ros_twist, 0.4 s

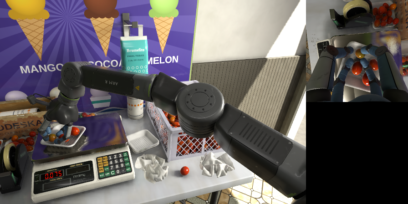R 574 539 149, 10 47 -88, 68 -67 -29, 30, tips 0 -22 146, 23 0 146, 0 23 147, -23 0 146. Camera -52 366 581, 85 -24 -47, -27 -96 1

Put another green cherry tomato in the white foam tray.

twist: {linear: {x: -0.001, y: -0.016, z: 0.055}, angular: {x: 0.00, y: 0.00, z: 0.00}}
gripper: {position: 0.036}
thumb: {thumb_x: 0.000, thumb_y: -0.010, thumb_z: 0.000}
index: {index_x: 0.008, index_y: 0.000, index_z: 0.000}
middle: {middle_x: 0.000, middle_y: 0.007, middle_z: 0.000}
ring: {ring_x: -0.007, ring_y: 0.000, ring_z: 0.000}
